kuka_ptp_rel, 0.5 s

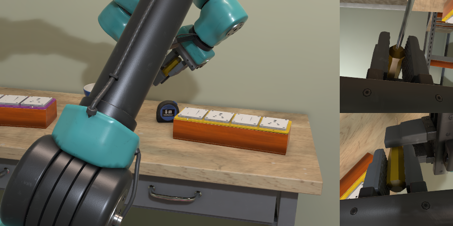R joints -17 36 90 31 50 -2, 621 -7 247, 0 70 -71, 0 71 70, 21. L joints -15 38 91 33 49 -96, 623 25 214, 0 -71 -71, 100 1 0, 19. Camera -400 -595 506, 82 48 -31, 51 -86 3

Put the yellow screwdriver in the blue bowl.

R: PTP_REL {A1 0.00, A2 -0.11, A3 0.21, A4 0.03, A5 -0.19, A6 -0.07}
R: GRIP(46.5)
L: GRIP(1.2)
